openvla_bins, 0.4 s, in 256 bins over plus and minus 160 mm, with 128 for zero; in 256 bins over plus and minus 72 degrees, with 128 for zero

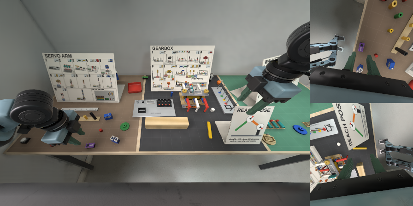R 330 6 373, 0 65 76, 0 76 -65, 52. L -315 146 430, 1 65 76, -6 -76 65, 32. Base. Head 0 49. Camera 1307, 0 -66 -76

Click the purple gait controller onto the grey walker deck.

128 128 128 128 128 128 120 128 138 138 128 126 126 75 128 128 128 128 128
